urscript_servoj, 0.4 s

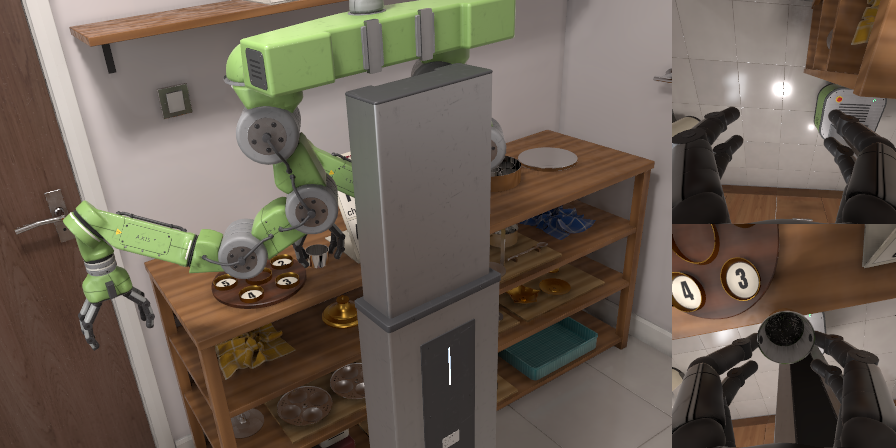R joints -50 -33 58 93 105 165 -104, 272 31 120, 0 0 -100, -19 -98 0, 51, tips 18 -31 146, 18 36 148, -18 41 147, -18 -41 147. L joints 59 -21 68 66 59 -147 92, 278 524 122, 0 1 -100, 1 -100 -1, 99, tips 18 58 147, 18 -58 147, -18 -58 146, -18 58 146. Torso joints 750. Base. Camera -949 656 883, 78 -44 -45, -53 -84 -9
servoj([-0.8718, -0.5784, 1.0181, 1.6245, 1.8339, 2.8779, -1.8175]) # right
rq_move(152) # right
set_thumb([0.018, -0.031, 0.146]) # right
set_index([0.018, 0.036, 0.148]) # right
set_middle([-0.018, 0.041, 0.147]) # right
set_ring([-0.018, -0.041, 0.147]) # right
servoj([1.0250, -0.3726, 1.1800, 1.1576, 1.0364, -2.5728, 1.5991]) # left
rq_move(54) # left
set_thumb([0.018, 0.058, 0.147]) # left
set_index([0.018, -0.058, 0.147]) # left
set_middle([-0.018, -0.058, 0.146]) # left
set_ring([-0.018, 0.058, 0.146]) # left
set_torso([0.750])
set_base([0.000, 0.000, 0.0000])

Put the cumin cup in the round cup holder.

servoj([-0.8880, -0.4999, 1.0062, 1.5575, 1.8320, 2.8804, -1.7948]) # right
rq_move(181) # right
set_thumb([0.018, -0.020, 0.143]) # right
set_index([0.018, 0.023, 0.147]) # right
servoj([1.0254, -0.3701, 1.1782, 1.1562, 1.0355, -2.5718, 1.5983]) # left
rq_move(53) # left
set_middle([-0.018, -0.058, 0.147]) # left
set_ring([-0.018, 0.058, 0.147]) # left
set_base([0.000, 0.000, 0.0001])
